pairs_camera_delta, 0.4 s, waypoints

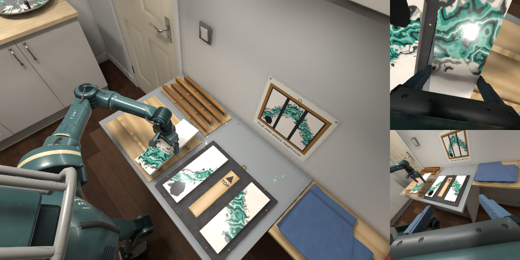R 77 488 458, 24 -44 87, 94 34 -9, 110. L -123 66 1004, 1 56 83, -73 -57 38, 103. Base. Camera 958, -1 -56 -83

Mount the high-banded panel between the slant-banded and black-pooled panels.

R: position x=+0 y=+0 z=+0 | L: position x=+38 y=+25 z=-26 rotation rx=-0.7 ry=-17.2 rz=-25.5 grip=-10 | base forward=+0 left=+0 turn_left=+0.0
